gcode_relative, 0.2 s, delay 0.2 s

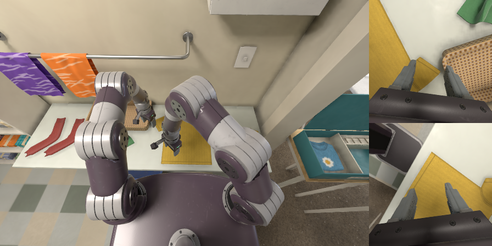R 322 68 136, -2 6 -100, 73 69 2, 60. L 498 213 121, 0 0 -100, 52 85 0, 60. Base. Head 0 57. Camera 13 2 875, 54 0 -84, 0 -100 0

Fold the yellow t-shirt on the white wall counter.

T1 G91 G1 X-2.1 Y12.5 Z-11.9 A0.5 B0.5 C-8.1 S50.0
T2 G91 G1 X10.3 Y-4.5 Z-5.7 A0.0 B0.1 C-5.5 S50.0
